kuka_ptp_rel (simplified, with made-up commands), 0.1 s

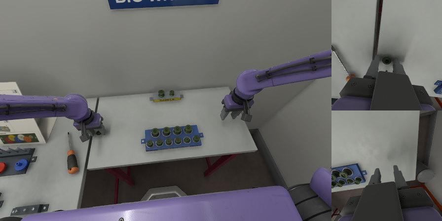R joints 151 29 1 121 -35 -42 36, 424 -311 92, 0 0 -100, 1 -100 0, 38. L joints 127 44 22 114 -63 -52 63, 440 276 15, 0 0 -100, 1 -100 0, 40. Torso joints 734. Base. Head -6 57. Camera 121 -7 637, 55 -6 -84, -10 -99 0

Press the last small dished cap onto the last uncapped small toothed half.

R: PTP_REL {A1 -0.06, A2 -0.01, A3 0.05, A4 -0.06, A5 0.03, A6 -0.03, A7 0.01}
L: PTP_REL {A1 -0.05, A2 -0.02, A3 0.02, A4 -0.08, A5 0.05, A6 0.01, A7 -0.07}
